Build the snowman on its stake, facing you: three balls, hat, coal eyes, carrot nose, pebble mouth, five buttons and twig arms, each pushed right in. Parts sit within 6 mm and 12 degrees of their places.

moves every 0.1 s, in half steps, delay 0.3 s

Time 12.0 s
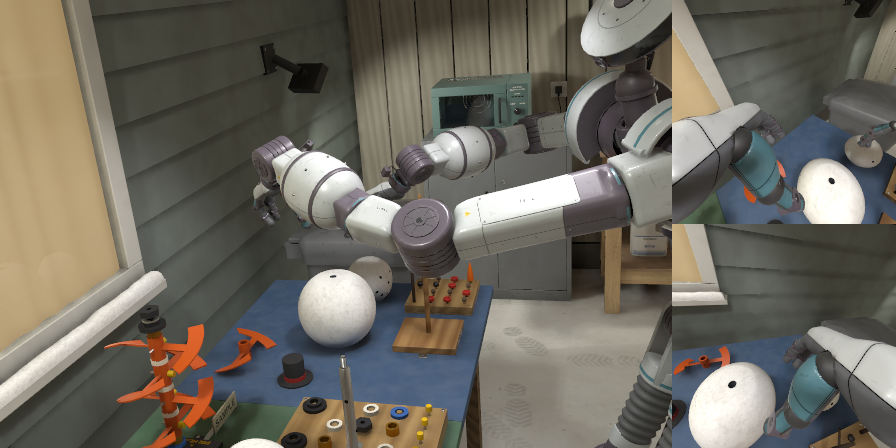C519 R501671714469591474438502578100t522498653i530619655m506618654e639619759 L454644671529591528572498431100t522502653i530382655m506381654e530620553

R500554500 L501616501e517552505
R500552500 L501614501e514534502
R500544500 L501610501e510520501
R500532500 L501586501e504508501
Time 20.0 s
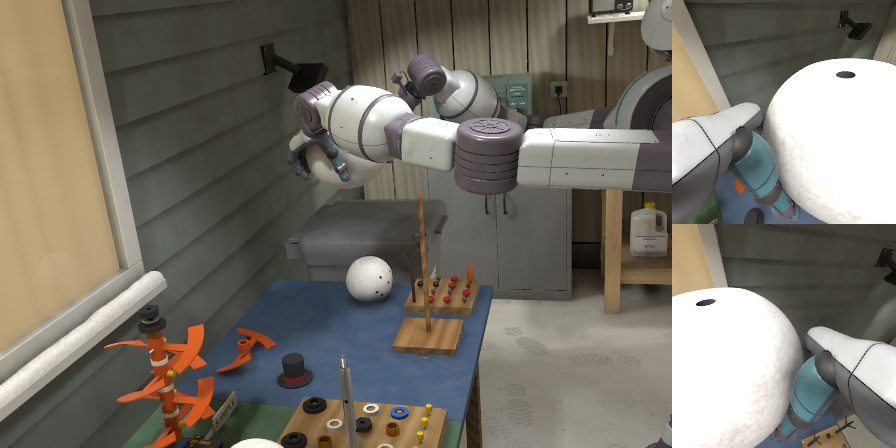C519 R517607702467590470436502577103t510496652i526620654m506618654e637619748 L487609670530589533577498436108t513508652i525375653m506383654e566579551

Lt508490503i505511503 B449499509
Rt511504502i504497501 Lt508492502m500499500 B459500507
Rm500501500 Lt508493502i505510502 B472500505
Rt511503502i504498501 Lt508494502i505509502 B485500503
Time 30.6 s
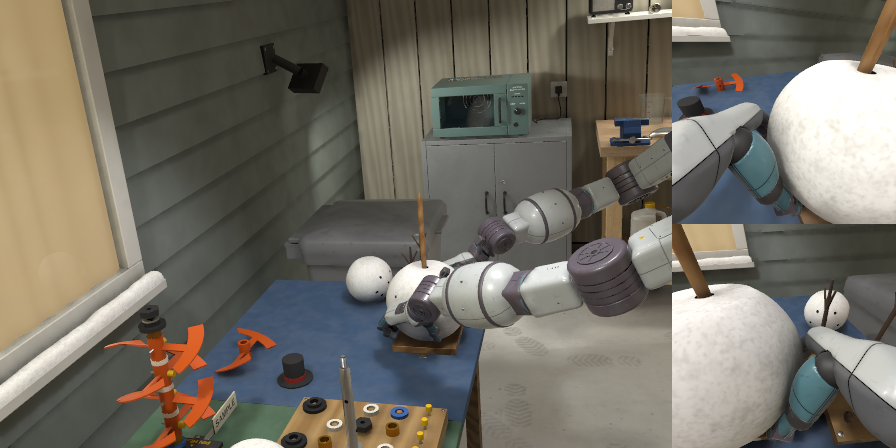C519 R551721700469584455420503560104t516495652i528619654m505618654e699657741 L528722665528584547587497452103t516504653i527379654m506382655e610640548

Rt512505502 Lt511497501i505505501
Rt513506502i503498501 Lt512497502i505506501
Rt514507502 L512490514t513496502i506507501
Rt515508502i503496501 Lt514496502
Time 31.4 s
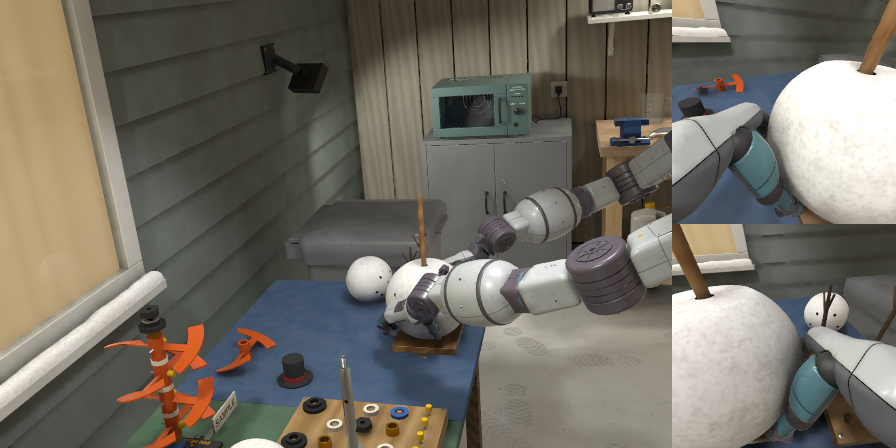C519 R550719701468583454420502560104t518495652i530620654m505618654e700656741 L527721665529584546587497451104t519505653i529379654m506382655e609639547

R480490495503482497500t515510502i502495502 L523486513501480501500t514493501
R483490492503486500500t515510502 L523490513501486501500i504510502
R490488490503494500500t515510502 Lt515492502i504511502e492474503
Rt516511502i502494501
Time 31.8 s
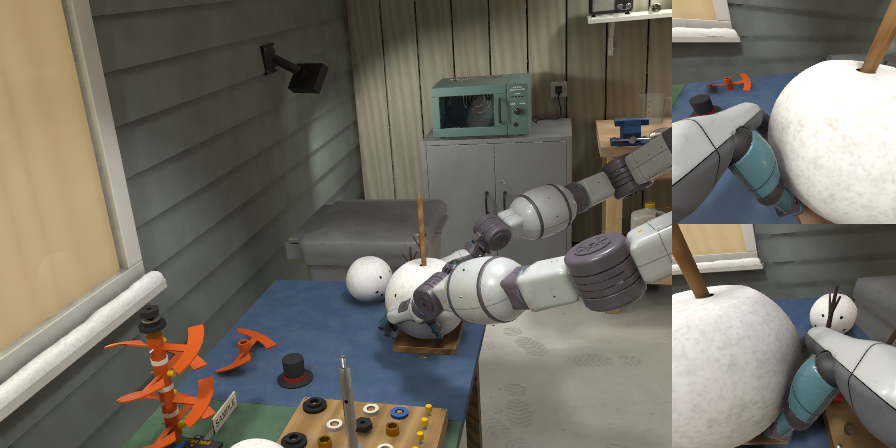C519 R548719702474583451414503551103t520496653i530620654m505618654e695651744 L529720663523584549592497461104t519505652i530380654m506382655e607634542

Ri502494501 Lt514491502
Rt515511502 Li504512502
Rt515512502 Lt514490502
Lt514490502i504513502
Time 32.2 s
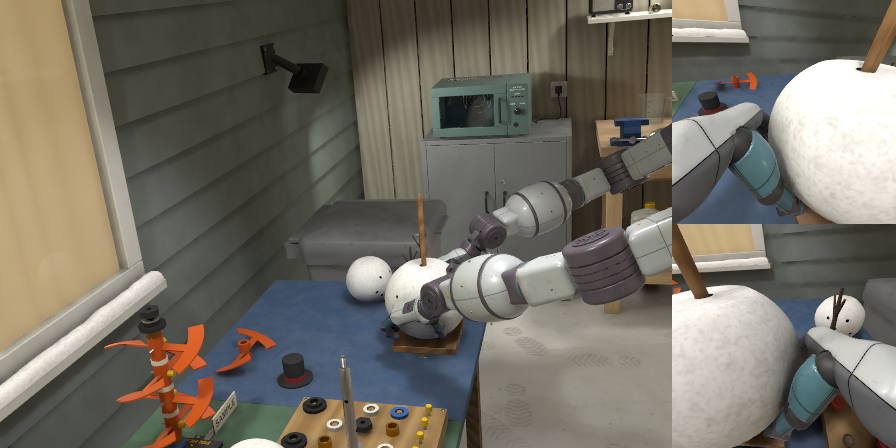C519 R548719702475583450412503548102t521496653i530618655m505618654e694649745 L530720663522584550593497464104t521505653i530380654m506382655e606632541

L511488521t515489502
R501492482501512499500t515512502e501518490 L505488524500510500500
R508492477501522499500 L498486528500520500500i504513502
R508496477501520499500 L499492527500520500500t514489501i504513501
R501502482504512498500i501495501 L506498525e515528531
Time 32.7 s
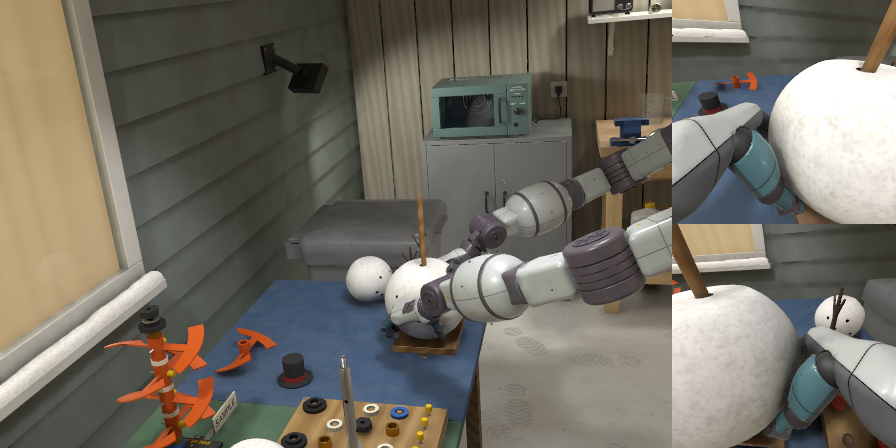C519 R548719702475583450412502548101t521497653i530618655m505618654e695649745 L529721663522584550593497464102t521504653i530380654m506382655e606633541

R497506489 L511502521i504514502
R498504493t514511502 L510502515
R500498497501502499500 L506496511
R500496500 L504494507
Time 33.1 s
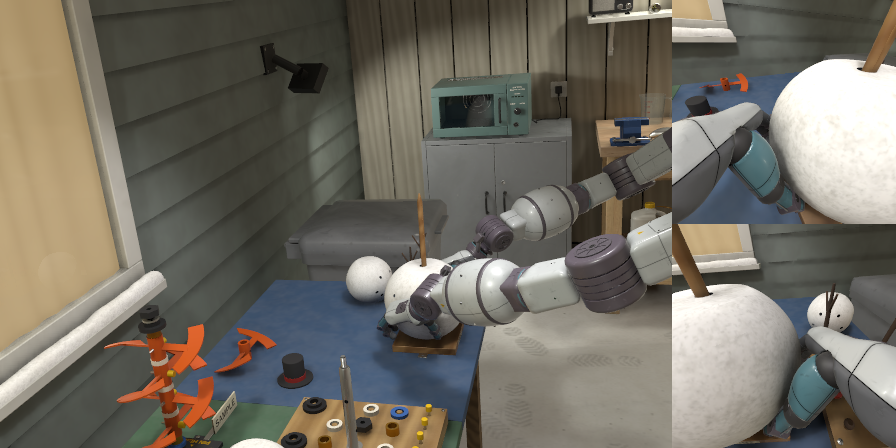C519 R550720701470583453418502557100t522498653i530618655m505618654e698654742 L527722663527584547589497455100t522502653i530381654m506382655e609639546

R499496501t511509501i502497500 L504494507i503510501
Rt508508501i501499500 Lt509492501i502508501
Rt506507501 Lt507493501i501507501
Rt505505501i500501500 Lt506493501i501505500
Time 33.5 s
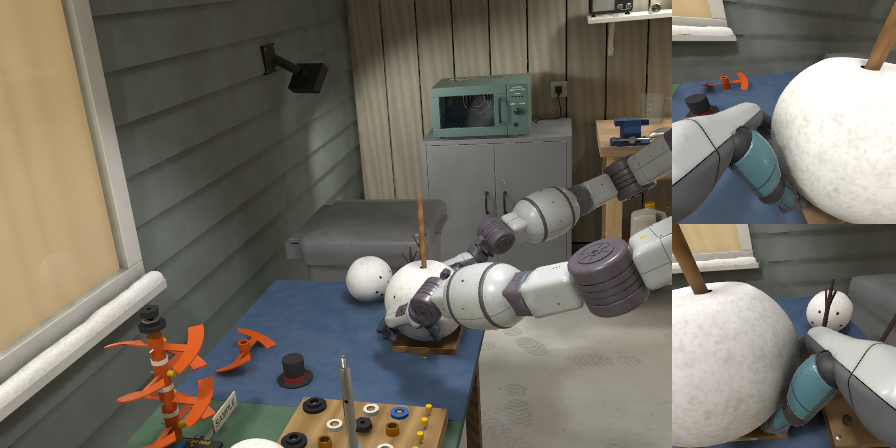C519 R551722702470583453417502556096t527501654i530615655m505618654e699654743 L527723663527584547589497455097t526501653i531386655m506382655e610640546

Rt504504501i500502500 Lt505493501i501504500
R496494499t503504500 Lt504494501i501503500
R499496501t502504500i500502499 L502492507t503494501i501502500
R502496507t502502500i499502499 L500494503t502495501i501501501m500499500
R505498513t501500500i499502499 L497496497t502496501i501500501
R508502515t500498500i499503500m500501500 L491498492t501497501i501499501
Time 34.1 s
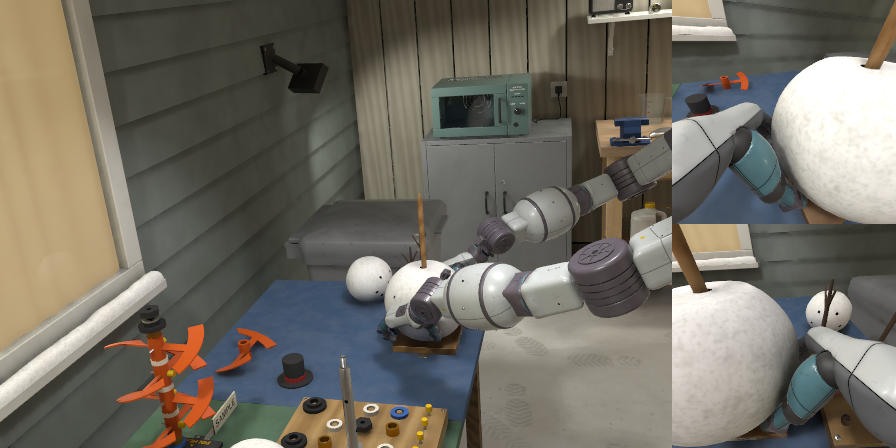C519 R551722702470584454418502557096t526501654i531616655m505618654e698654743 L527723663527584547589497454096t526500654i531386655m506382655e610640546

R510506515t497492499i500505500m500505500 L488500486t500502501i501494500m500496500
R509504517t495490499i500506500m500506500 L490502485t499507500i500491499m500494500
R505500513i500504500 L493502487t496509499i499492499
Lt496506498i498496499
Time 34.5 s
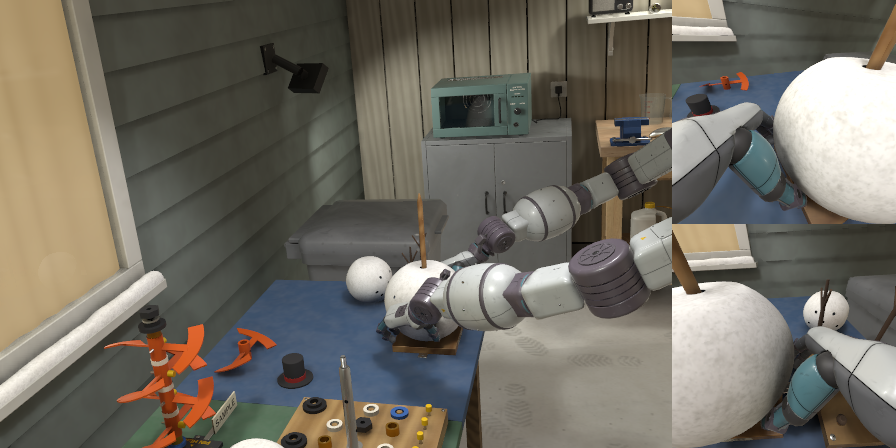C519 R552722704470584454418502557097t527502654i530619654m505619654e700652744 L526723661527584547589497454095t526498655i531385656m506381655e610641546

Rt498499500 Lt496503499
R500496500 L499496501t498502499
Rt499500500 Li500499500
hold
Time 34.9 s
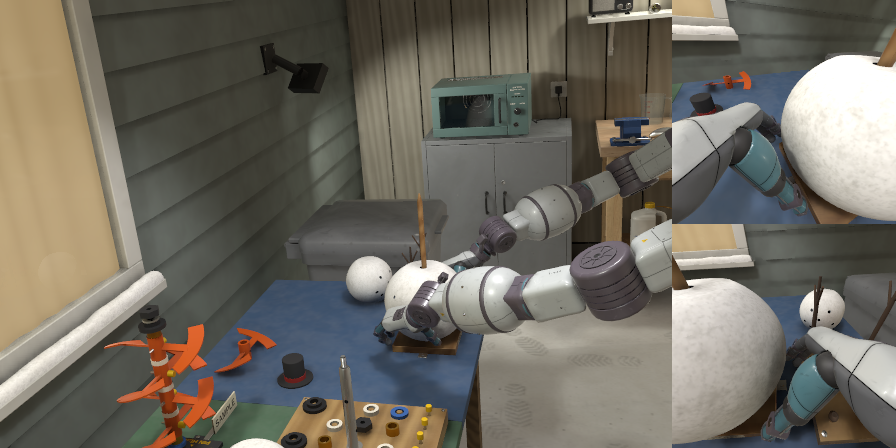C519 R553723706471584454418503557112t522492653i530625654m505624654e700651744 L525724659527584547589497454110t523507654i530376655m506376655e610642545

hold
L499496501
hold
hold
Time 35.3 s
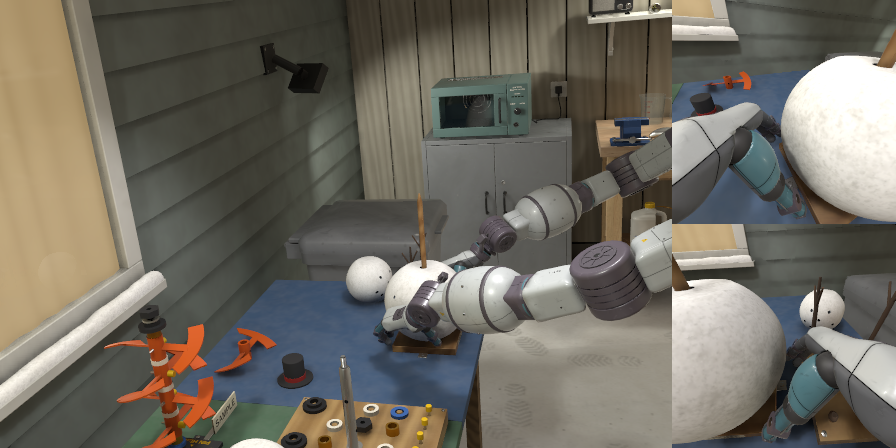C519 R553722706470584454418503558112t521492653i530625654m505624654e700651744 L525723660527584547589497454113t521508653i530375655m506376655e610641545

L499498499
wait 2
R496496502500496500500 L501496499500496500500
R487492505500490500500 L506494497500490500500
R480488509500486500500 L510490493500486500500
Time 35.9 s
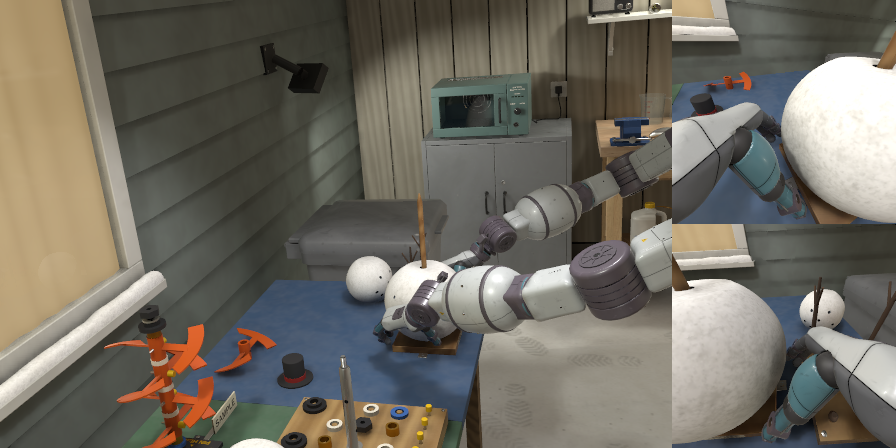C519 R553722706470584454418503557112t521492653i530625654m505624654e700651744 L525723660527584547589497454113t521508653i530375655m506376655e610641545

R479490511500484500500 L513492493501484501500e481460465
R483492509500486500500 L511494494501486501500
R487492507500490500500 L508496497500490500500
R493496504500494500500 L507498498500494497500
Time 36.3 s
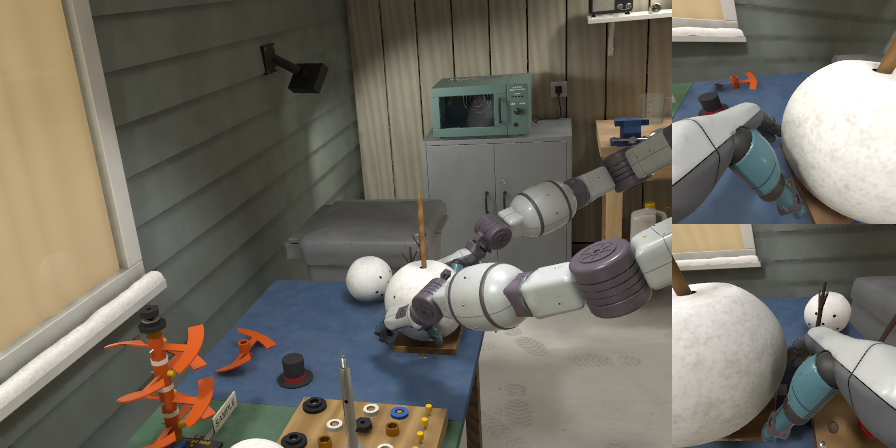C519 R550721707475584452414503550112t521492653i530624654m505624654e696647746 L526722659522584550593498462113t521509653i530375655m506376655e608636539

L504498501
hold
hold
hold
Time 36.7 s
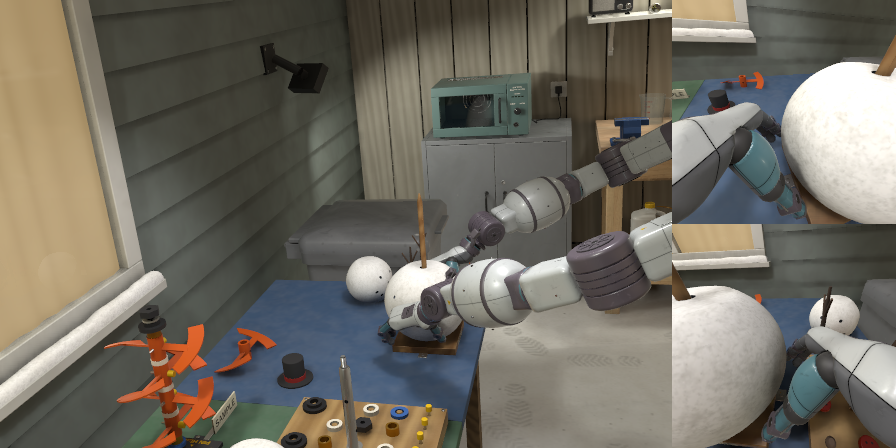C519 R549720708477584451411503546112t521492653i530625654m505624654e693644747 L528721658520584551594497467113t521509653i530376655m506376655e606633537

hold
R500500500
hold
R500502500 L500500500
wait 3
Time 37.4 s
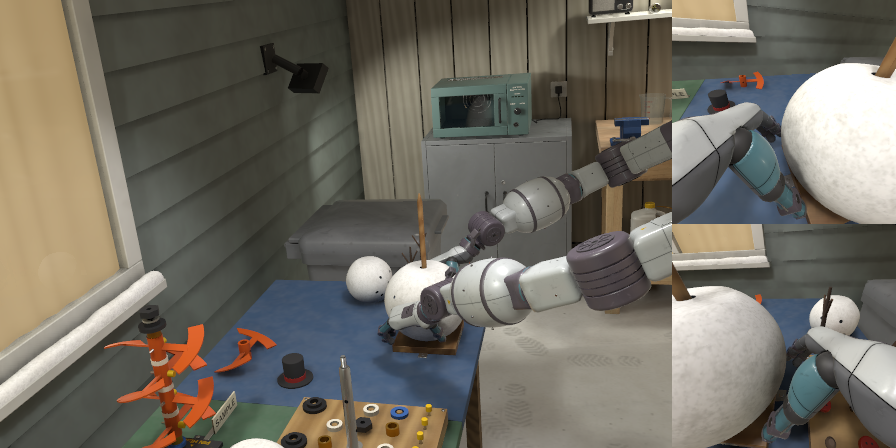C519 R549720708477584451411502546112t521492653i530625654m505624654e694644747 L528721658520584551594497467113t521509653i530376655m506376655e606633537

R500500494t500502500i500497500m500498500 L502500504t500497500i500502500m500502500
R497500489t500505500i500494500m500495500 L504500507t500494500i500505500m500505500
R495500487 L506500508
R495498490t500502500i500498500m500499500 L504500507i500504500m500504500
R497500489t500510501i500493501m500496500 L505500510t500495501
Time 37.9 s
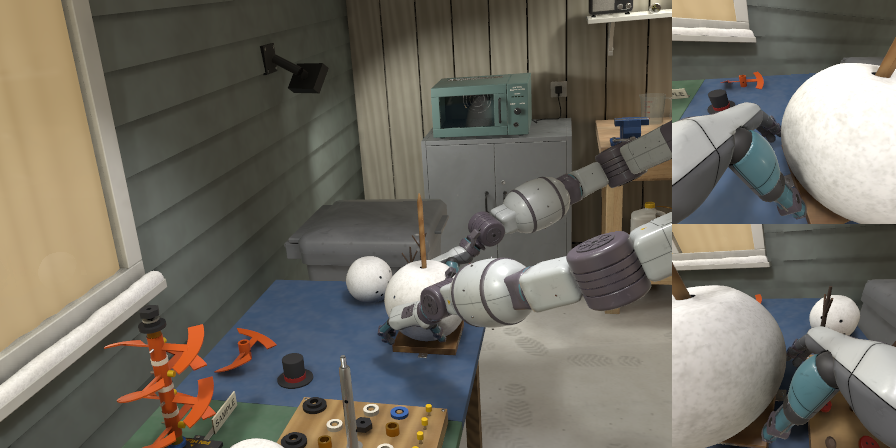C519 R549720708477584451411503546110t521493653i530623654m505624654e693645747 L528721659520584551594497467110t522507653i530377655m506376655e606633538

R495500487t500501500i500499500m500499500 L505500513t500499500
R494500486t500506501i500495501m500497500 L506500514
R493498487t500496499i500503499m501500500 L505500513t500502500
R495500487 L505500513t500501500
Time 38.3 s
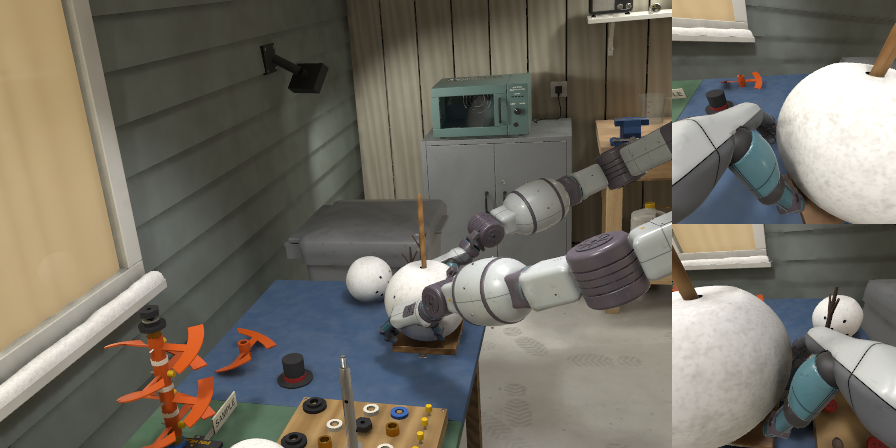C519 R548720705477584451411503546097t521500654i530616655m506619654e693646746 L529721661520584551594497467099t522501654i530382655m506381654e606633539

R494498486t502496499 L506498514
R494498486i500502500 L509498517i501501500
R494498483m499500500 L509498520t503498500
R495494485t505501501 L508494518t505498501i502503500
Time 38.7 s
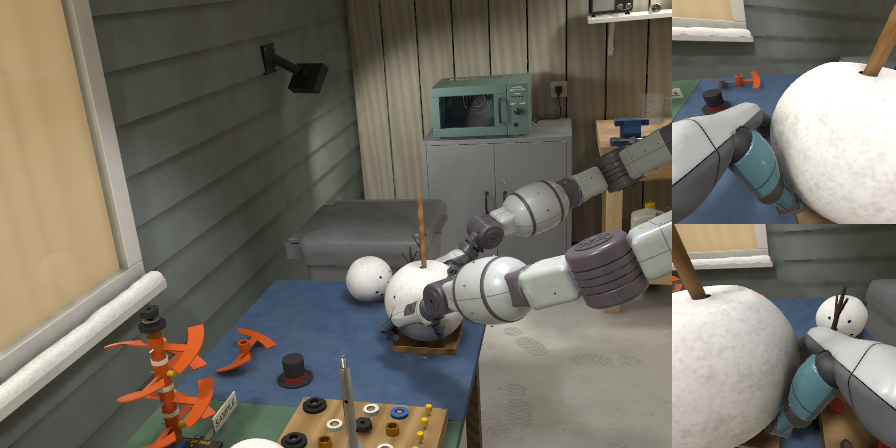C519 R547720703477584451411502546100t519497653i530618654m506618654e692648745 L530721662520584551594497467102t519504653i529381655m506381654e607633540

R497490486t506503501 L508488515t506497501
R498486487t508503501i503498501 L509484514t508496502i504505501e495484506
R498482487t509504501i503497501 L509480514t509494502
Rt510505502 Lt510493502i505506502
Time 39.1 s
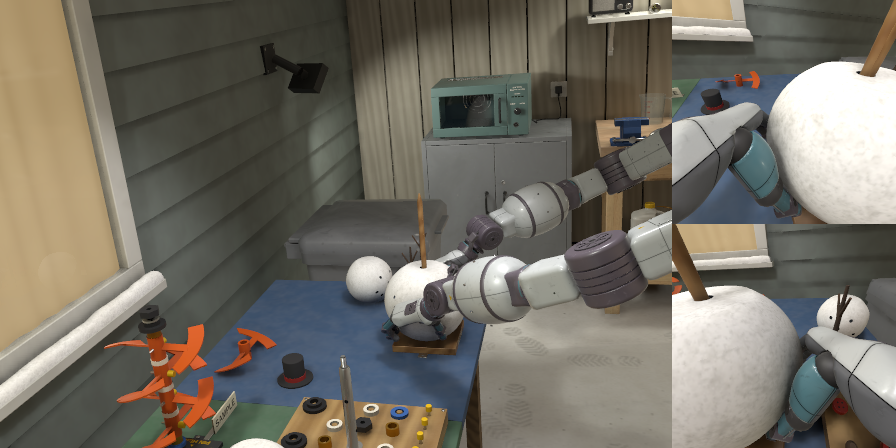C519 R546720702477583450411503546104t517494652i528620654m506618654e692649745 L530722663520584551594497467105t516506652i528379654m506381654e607633540

Rt511506502i504496501 Lt511492502i505507502
Lt512491502
Rt512507502i504496501 Lt513491502i505509502
Rt512508502i503495501 Lt514490502i505510502
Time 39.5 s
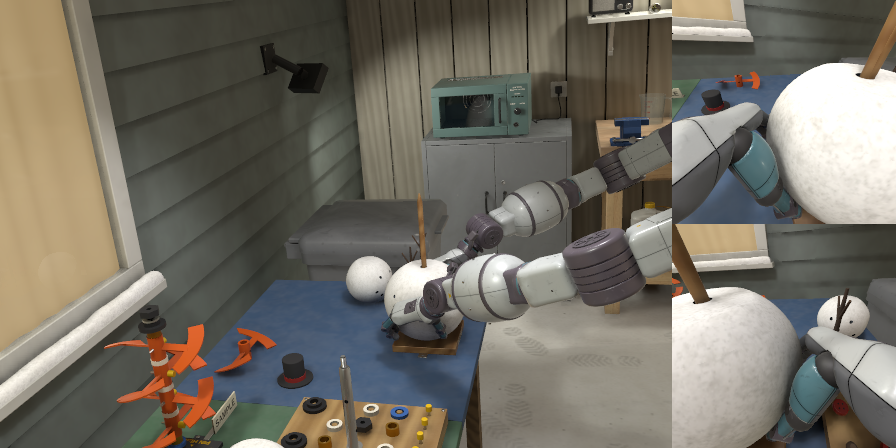C519 R546719702476583450411503546104t517494652i528620654m505618654e692648745 L530720663520583551594497467106t516506652i528378654m506381654e606632540

R501492487503502500500t513509502e497502497 L505490518500506503500t514490502i505511502
R507490484503510500500t513509502e508512494 L502490521500512503500t514489502
R511490483503516500500t514510502e515524490 L499488524499518501500t514489503i504512502
R512490481503518500500i503495502e518530487 L498488526499518501500t514488503i504512502
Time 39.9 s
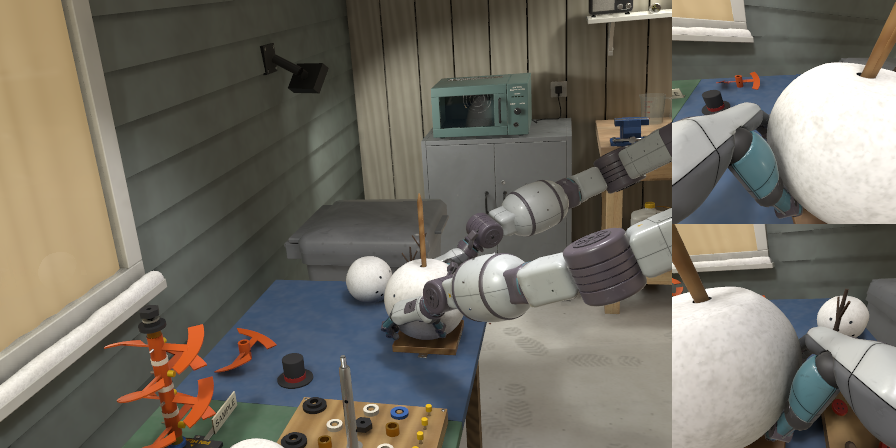C519 R546719702476583450412503547104t518495652i529619654m505618654e692647745 L530720663521583551594497466105t519505652i529378654m506381654e606632540

R508490483503514500500t514511502i503494502 L502488524500516503500i504513502
Lt514487502i504513502
Rt514511502 Lt514486502i504514502
Rt514512502 Lt513486502
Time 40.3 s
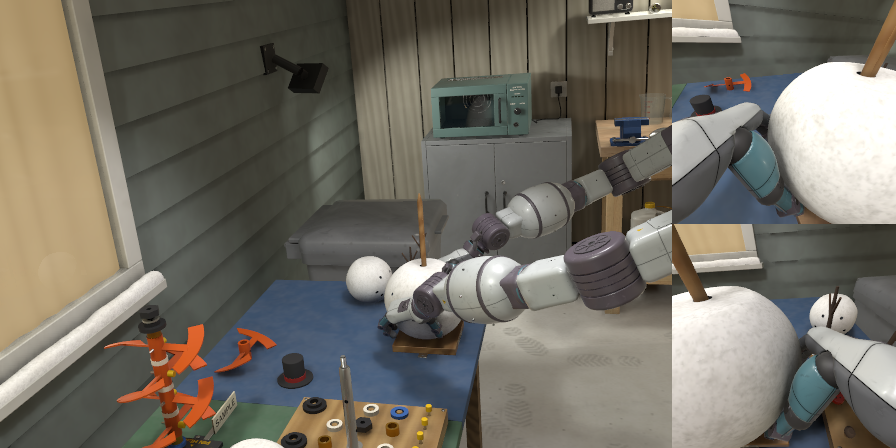C519 R549719701471583452417503556103t520495653i530620655m505618654e696651744 L528720664526584548590497456105t520505653i530379654m506381655e608636544

Ri503493501 Lt513486502i504515502
Rt514513502 Li504515503
Lt513486502i504515503
Li504516503
R498488487t514513502 L515490522t513485502
R501490487t514514502 L518492522i504517502
R501496487 L518496522
R498500487 L516502521t513484502e507514513
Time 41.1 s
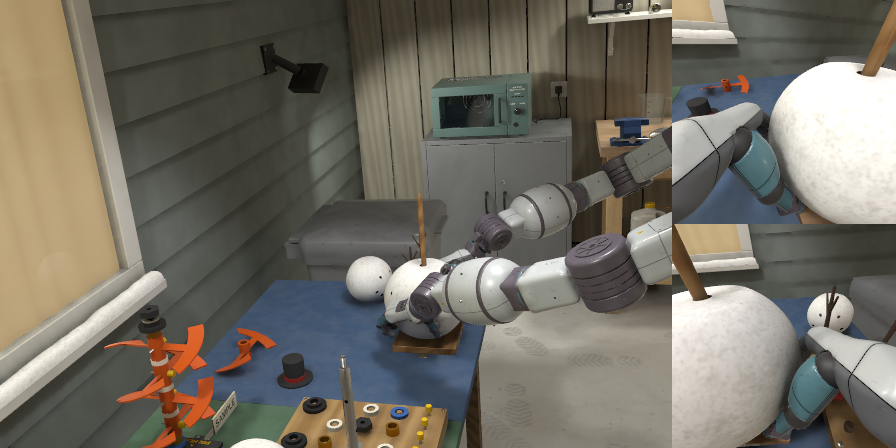C519 R549719701471583453418503556102t521496653i530618655m505618654e697651744 L527720664526584548590498455103t521504653i530380654m506381655e608637544

R498502490t513513502 L512504517t512484502i504516502e510520512
R498498496 L509502511i504516502e507518510
R499496499 L506496508i503516502
R501494501t511512502 L504496507
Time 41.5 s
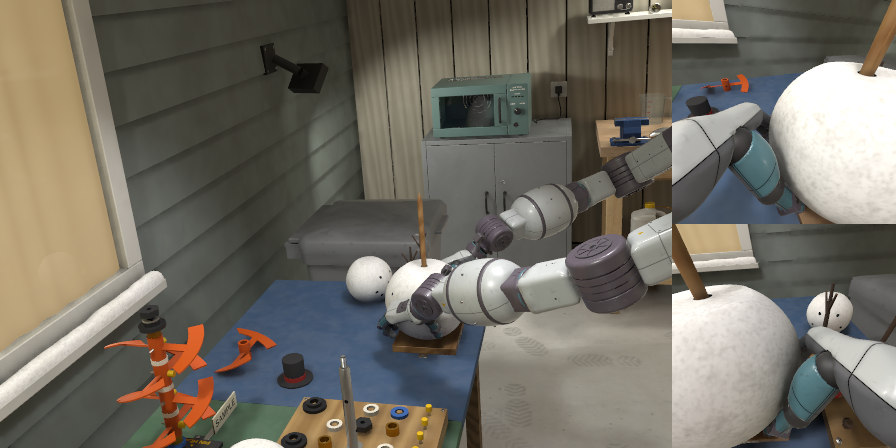C519 R550720702471583453418503556100t522498653i530618655m505618654e697652744 L528721664526584548590498456102t522503653i530381654m506381655e610640545

R500494500503502500500t509511501
Rt507509501 L506494511t508489501i502511501
Rt506507501i501497500 Lt507490501
Rt505506501i500498500 Lt506491501i502508500
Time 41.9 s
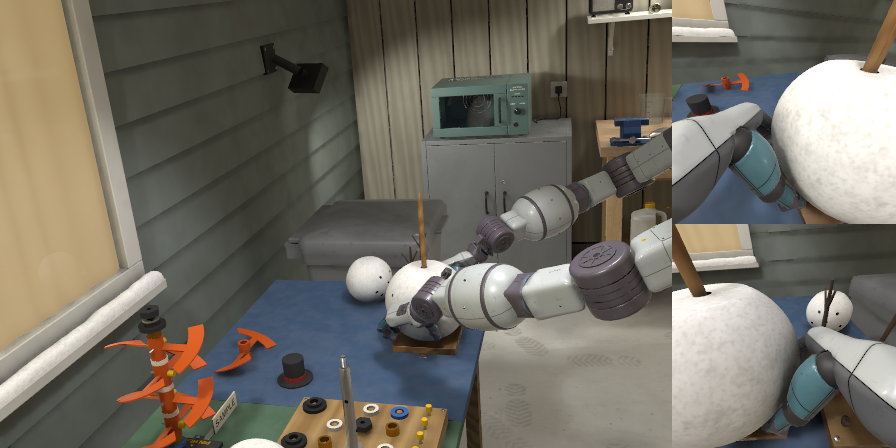C519 R551721702471583453417503556095t526501654i531616655m505618654e698651744 L527722663526584548589498455095t525499654i531386656m506381655e610641545

Rt504505500 Lt505492501i502507500
R497494500t503505500i500500499 L506492511t504493501i502505500
R500494503t503504500 L504494507t504494501i501504501
R503496508t502502500i500502500m500501500 L500494503t503496501i501503501
R506498514t501501500 L496496496t503497501i501502501
R508502518t500499500i499504500m500502500 L493498490t502501500i501499500m500498500
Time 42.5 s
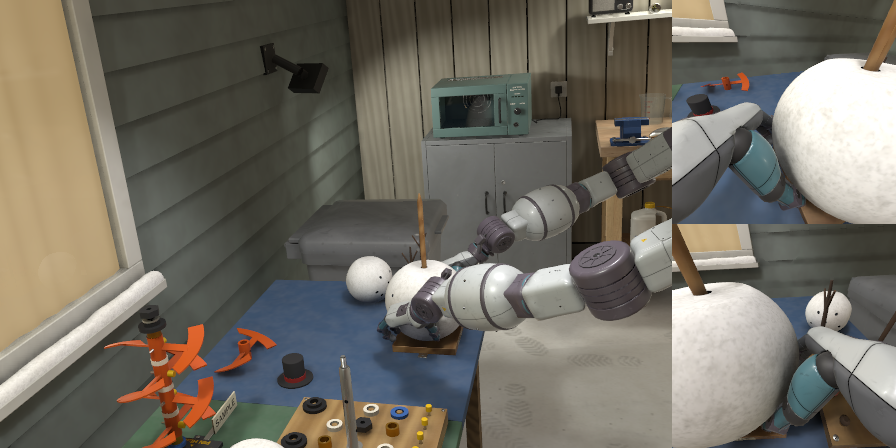C519 R551721702471584454418502556094t525502654i531615655m505618654e698652744 L528722663526584548589498455094t525498654i531387655m506381655e610641545

R510504518t499493500i499506500m500505500 L490502485500500500500t501506500i501494500m500494500
R509504514t496490499i499507500m500505500 L491502486t499508500i500490500
Rt496491499 Lt496509499i498491499
R500498503 L498498496t496505499i498495499m500499500
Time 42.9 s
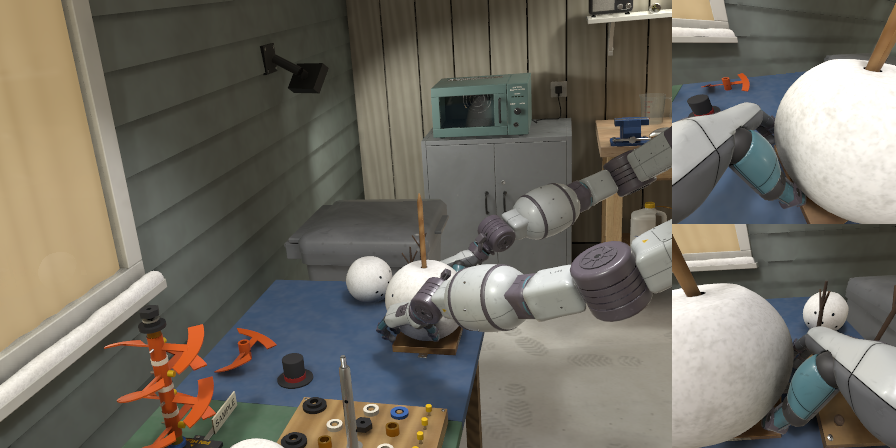C519 R552721705471584454418502557096t526502654i531618655m505619654e699650745 L527722662526584548589498455093t526497655i532387656m506380655e611642545

Lt497503499
Lt498502499
hold
hold
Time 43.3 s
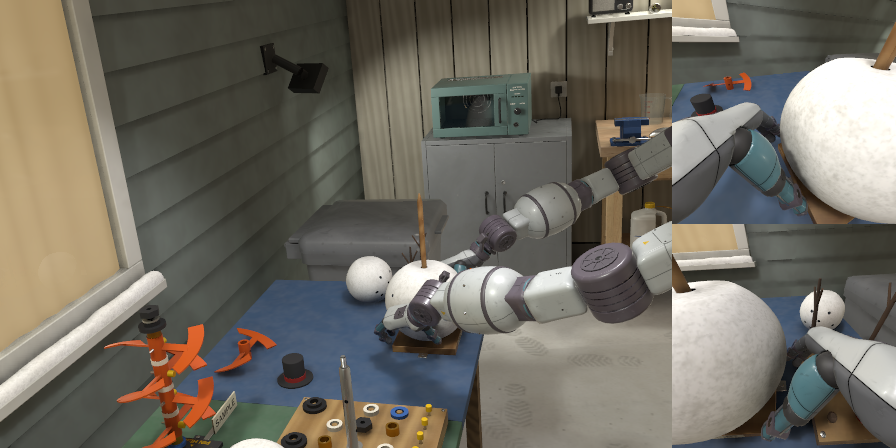C519 R553722706471584454418502557112t522492653i530624655m505624654e700649745 L526723660526584548589498455111t523507654i530377655m506376655e611642544

hold
R499496501
hold
hold
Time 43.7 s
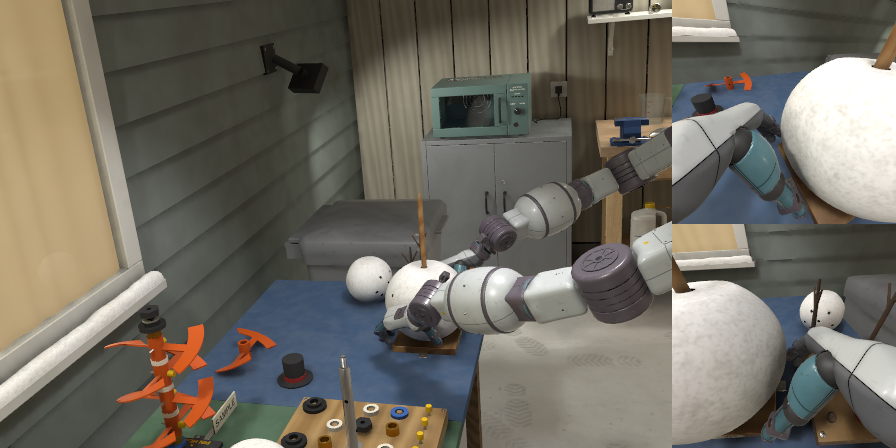C519 R553722707471584454418503557112t522492653i530624655m505624654e700649745 L526723660526584548589498455112t521508653i530376655m506376655e611642544

hold
R489496503500490500500 L504492496500490500500
R478492509500480500500 L511488494500480500500
R474488513501480501500 L513488493500480500500
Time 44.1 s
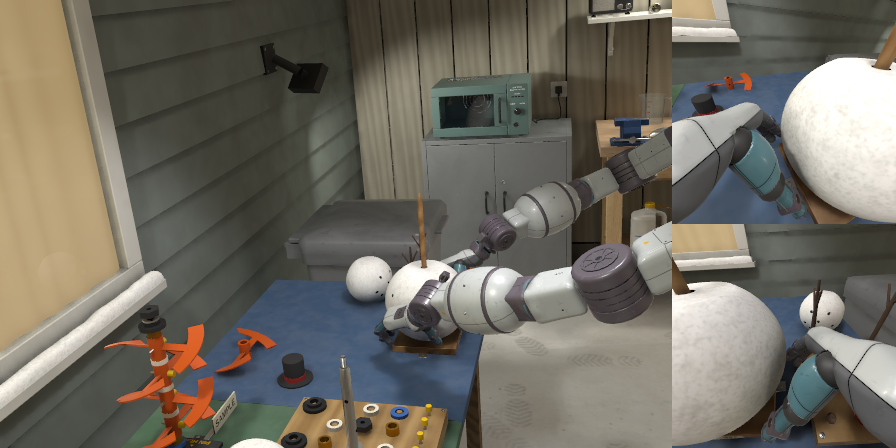C519 R553721707471584454418502557112t522492653i530624655m505624654e700649746 L526723660526584548589498455112t521509653i530376655m506376655e611642544

R483492509500486500500 L513494495501486499500e488472478
R493498504 Le491484489
hold
hold
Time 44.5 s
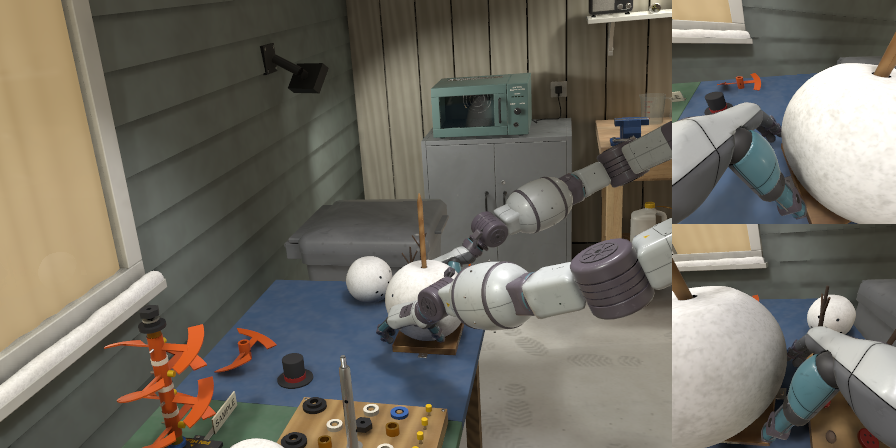C519 R550720708476584451412502547112t522492653i530624655m505624654e694643748 L528721658520584551594498466112t521509653i530376655m506376655e608636537

hold
hold
R498500496t499504500i500497500m500496500 L504500504t500496500i500503500m500503500
R497500492500498500500t499506500i500496500m500495500 L509500508t500494500i500504500m500505500
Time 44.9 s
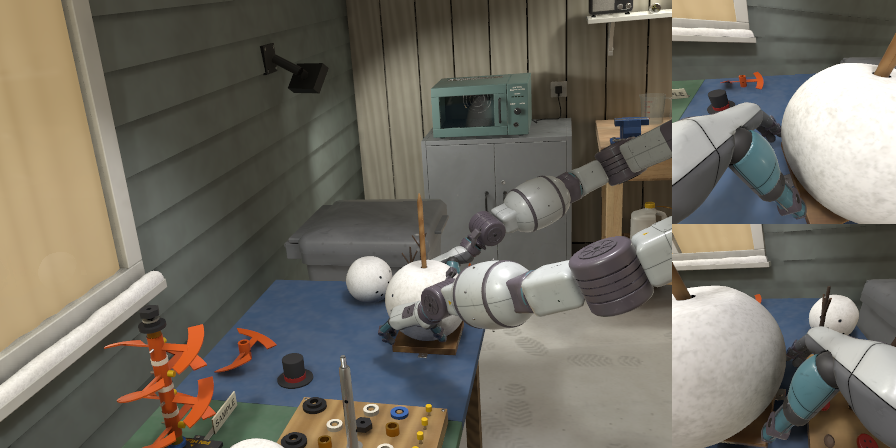C519 R549720708477584451411502546112t522492653i530624655m505624654e694643748 L528721659520584551594498467112t521509653i530376655m506376655e607635537

R495498490i500496500 L509500511
R495498490t500501500i500501500m500499500 L505500510t500499500i500499500m500501500
R497500489t500505501i500497500m500498500 L505500510t500494501i500503500m500502500
R495500487t500501500i500499500m500499500 L506500511t500499500i500500499
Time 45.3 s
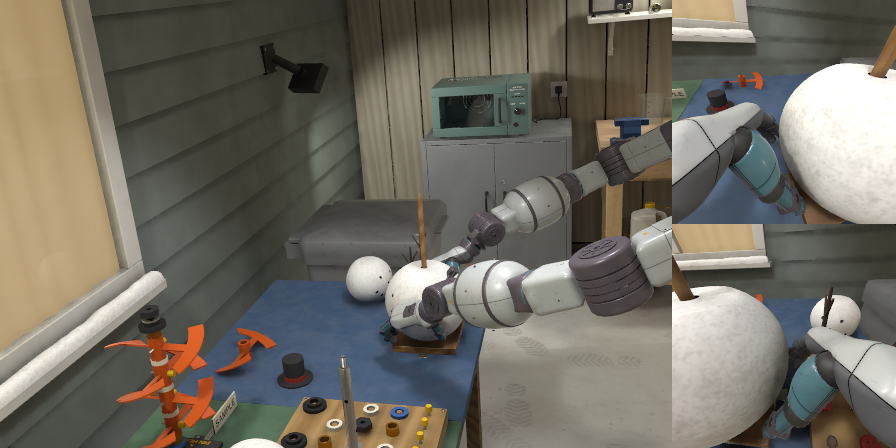C519 R549720707477584451411502545102t521497653i530620655m505619654e693643748 L529721660520584551594498467103t522503653i530380655m506380655e607635537

R493498487i500501500 L506498514t500498500i500499500m500501500
R494498486t500504500i500499500m500498500 L506500514t500495500i500501500m500502500
R495498487t501499500i500499500m501500500 L506500514t500502500m500501500
R494498486 L508500515
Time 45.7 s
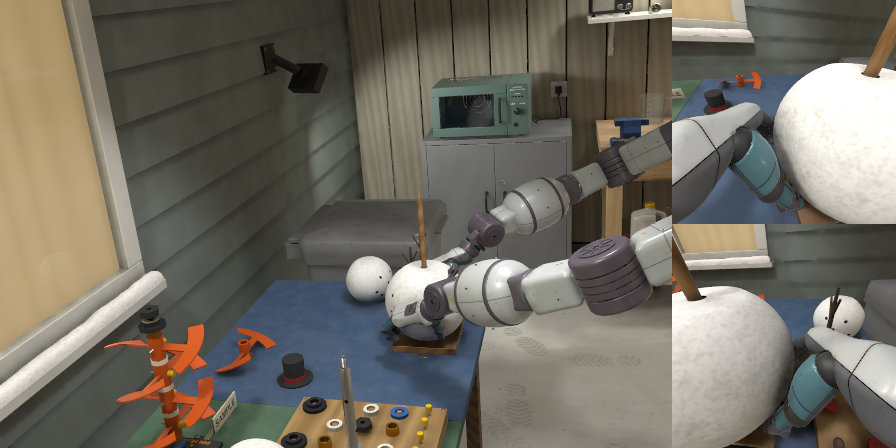C519 R548720705477584451411502545100t521499653i530620655m506618654e692645747 L530721662520584551594498467100t521501653i530379654m506381655e607635538

R492498485t504499500i501498500m500501500 L509498520i501505500
R494498483 L511496521t503501500i502505501
R495494485t506502501i502497500 L510492518t505499500i503506501
R497488486t507503501 L510488515t507497501
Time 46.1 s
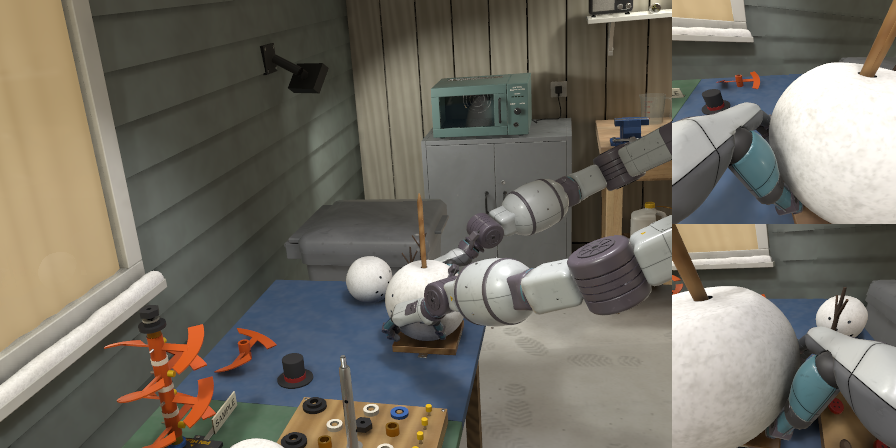C519 R547720703477584451411503545103t517495653i528620654m506618654e692646746 L530721663520584551595497468103t518504653i528379654m506382655e607636540

R495484487t509504501i503496500 L510484515t508496501i504507502
R497480489t510505502 L510480515t509495502
R497480489t511506502i504495501 L509480514t510495502i505508502
Rt512507502i505495502 L512484514499502501500t511494502
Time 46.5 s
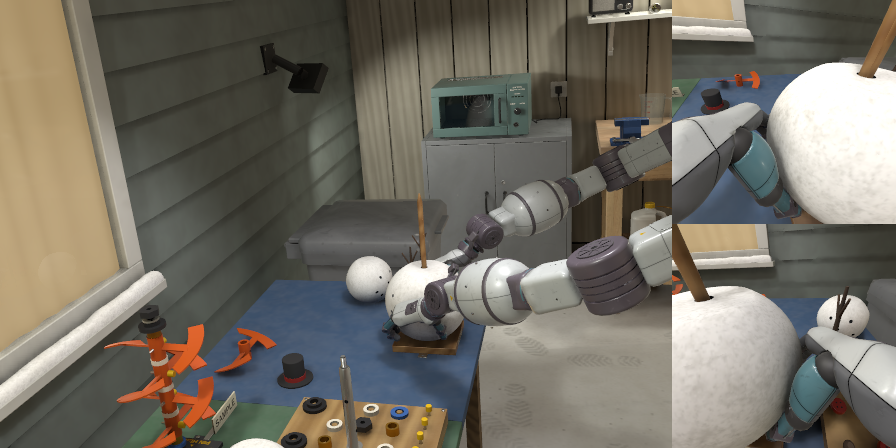C519 R547720703477584450411503546105t516494652i527620654m506618654e692646746 L530721664520583551595497468105t516506652i528379654m506382655e607636539

Rt513508502i505494502 Lt512493502i505509502
Rt513509502i506493502 Lt512492502i505510502
Rt514510502 Lt512491502
R501490484500504503500t515510502i505492502 L508490518499508501500t513490502i505511502
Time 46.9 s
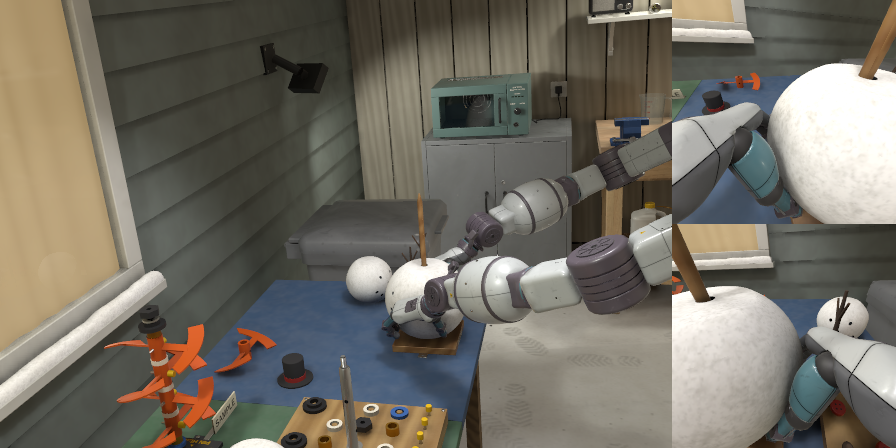C519 R546719703478584451411503545105t517494652i528621654m506618654e692646746 L530720663520584551595497468105t518506652i528379654m506382655e607635539

R506488479500514503500t515511502e511518491 L501490520499516501500
R511486477500520503500t516511502i505491502 L495488523500524503500t513489502
R509484476501522501500t516512502i505490502 L495488523501524501500i504512502
R506488479500516500500t516513502 L501490523501520501500t513488502
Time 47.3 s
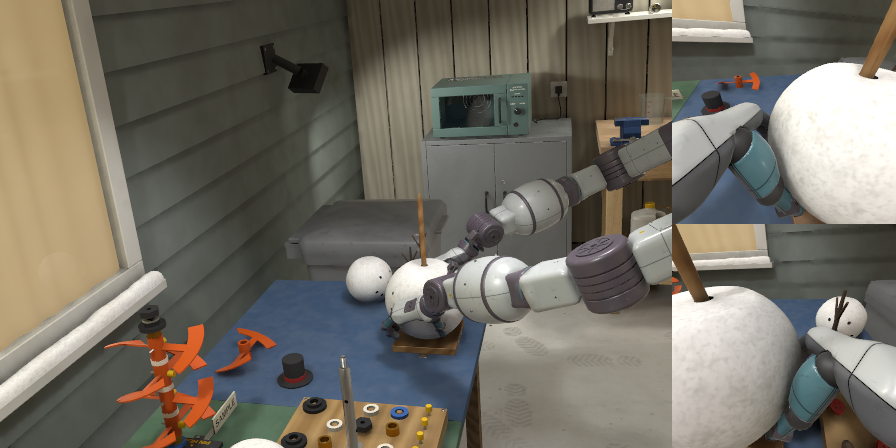C519 R547719703475584452413503549105t518495652i529621654m506618654e693647746 L529720664522584550593497464105t519506652i530379654m506382655e607635540

Rt516513502i504489502 Lt513488502i504513502
Rt517514502 Lt513487502
Ri503488502 Lt513486502i504513502
Rt517515502 Li504513502
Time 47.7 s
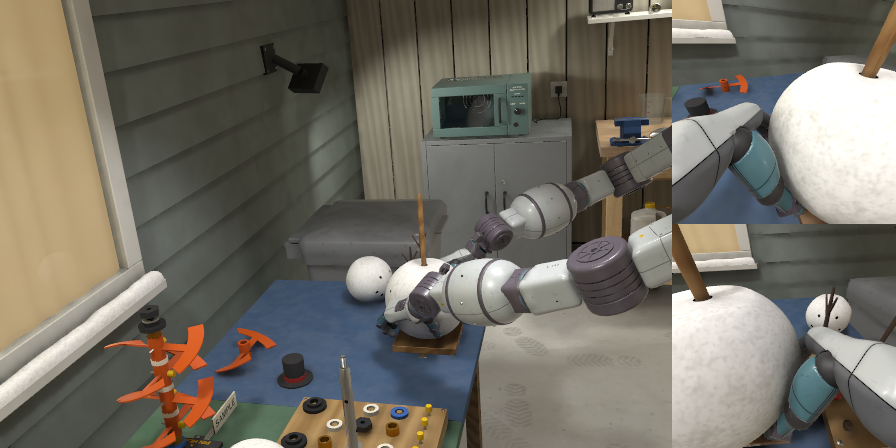C519 R549718701470584455419503558104t519495652i530621654m506618654e697651744 L527720664527584547588497453104t521505653i530380654m506382655e610639546

R494488486501502501500t517515502i503488502 Lt513485502i504514502
Rt518516502 Lt513485502
hold
Ri503489501 Lt513484502i503515502
R494488486499498501500t518517502i503489501 L516488518500498500500
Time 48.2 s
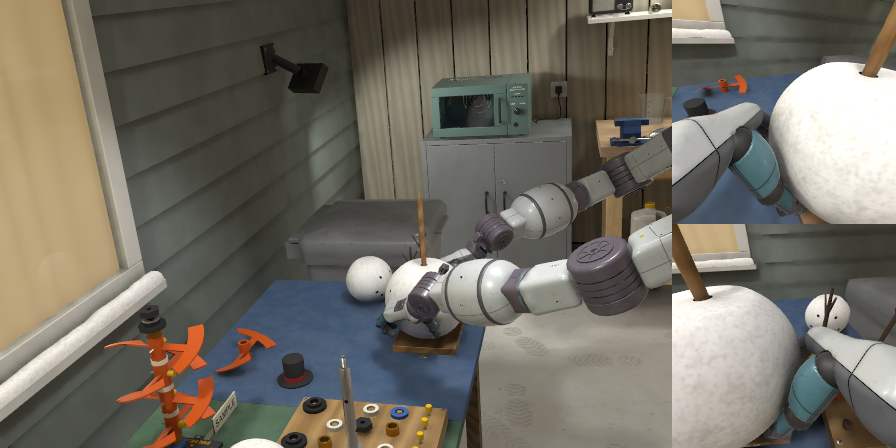C519 R549718701470584455419502559103t520495653i530619655m506618654e697651744 L527720664527584547588497453103t521505653i530380654m506382655e610639546

R493490487499496501500 L519490518500496500500t513484502
R493496487t518517502 L518494519t514483502e493486502
R494502486501498501500t518517502 L515502519i503516502
R495502487 L512504517i503516503
R497498492 L507500513t514483502
